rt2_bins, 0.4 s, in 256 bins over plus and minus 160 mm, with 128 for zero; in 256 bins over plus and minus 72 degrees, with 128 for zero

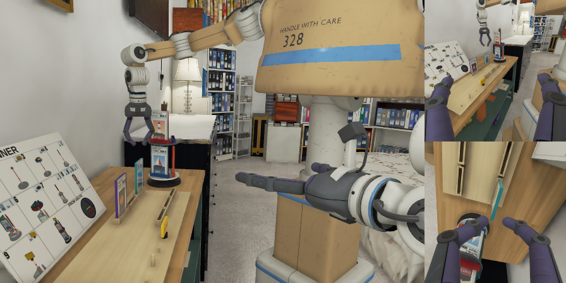R 281 -574 1017, -5 -7 -100, 87 -49 -1, 21, tips 0 -19 146, 0 19 146. L 382 135 1091, -26 -96 -7, -97 26 1, 126, tips 0 75 146, 0 -74 147. Base. Camera 769 410 1223, -64 -75 -18, -76 64 3

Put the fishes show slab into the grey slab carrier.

0 140 139 93 129 128 109 212 128 128 128 128 128 128 128 128 128 128 128 128 0 128 128 128 128 128 128 128 128 128
